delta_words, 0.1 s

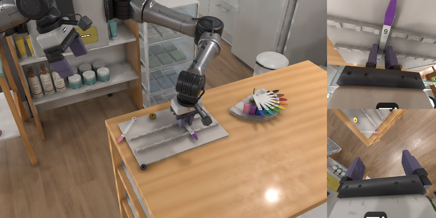R -242 432 725, 34 94 -2, -14 3 -99, 94. L 72 734 824, -5 99 11, -91 0 -42, 21. Base. Camera 768, 0 64 77, 100 0 0

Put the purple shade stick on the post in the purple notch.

R right 0 L down 1 tipaway 0 close 21 B500500500
